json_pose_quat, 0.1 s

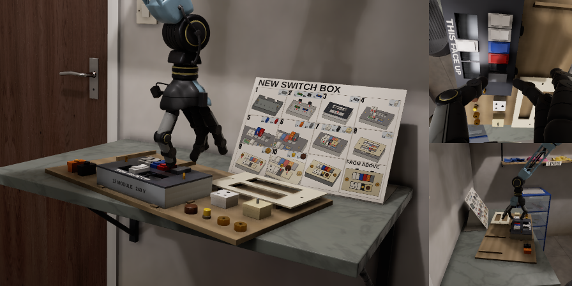R 638 -356 104, 3 0 -100, 98 -22 3, 52, tips 0 -39 176, 30 107 170, 0 36 178, -30 108 170. Camera -355 -970 374, 86 46 -20, 48 -88 4
{"arm": {"position": [0.638, -0.356, 0.104], "rotation": [0.007, 0.780, 0.626, 0.012], "gripper": 0.052, "thumb": [0.000, -0.039, 0.176], "index": [0.030, 0.107, 0.170], "middle": [0.000, 0.036, 0.178], "ring": [-0.030, 0.108, 0.170]}}

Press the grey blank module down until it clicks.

{"arm": {"position": [0.664, -0.362, 0.103], "rotation": [0.003, 0.780, 0.626, 0.007], "index": [0.030, 0.121, 0.160], "middle": [0.000, 0.037, 0.178], "ring": [-0.030, 0.122, 0.160]}}
